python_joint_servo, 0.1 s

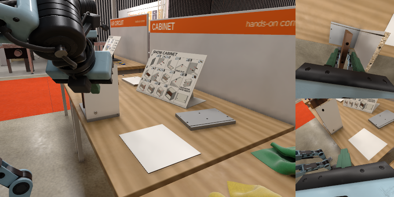R joints 76 111 -64 124 144 -46 -72, 363 -380 1011, 36 68 -64, 88 -48 0, 0. L joints 116 25 -79 104 93 -100 79, 458 71 1021, 2 0 -100, -2 -100 0, 40. Torso joints 426. Base. Camera 264 -823 1139, 45 83 -33, 88 -48 1
right.servo_j([1.324, 1.933, -1.117, 2.168, 2.520, -0.808, -1.262])
right.gripper.move(0.000)
left.servo_j([2.023, 0.428, -1.387, 1.817, 1.621, -1.748, 1.375])
left.gripper.move(0.040)
torso.move(0.426)
base.move(0.000, 0.000, 0.000)

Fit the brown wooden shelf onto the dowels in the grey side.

right.servo_j([1.323, 1.932, -1.116, 2.168, 2.519, -0.808, -1.260])
left.servo_j([2.096, 0.427, -1.407, 1.798, 1.687, -1.746, 1.369])
